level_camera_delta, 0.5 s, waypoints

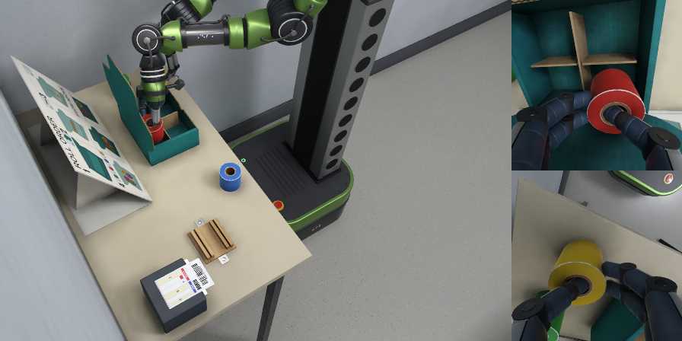R -231 1097 1125, -8 98 -16, 89 0 -45, 10, tips 0 -14 144, 12 13 146, -12 13 146. L -232 1029 888, -21 98 5, 39 13 -91, 10, tips 0 13 145, 12 -14 146, -12 -13 147. Base. Camera 1152, 5 82 57, 100 -6 0

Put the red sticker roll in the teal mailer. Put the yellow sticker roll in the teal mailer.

R500500500500500500490t500514494i500489496m500488495 L500555500500500500490t500486494i500513495m500514494 B500500500
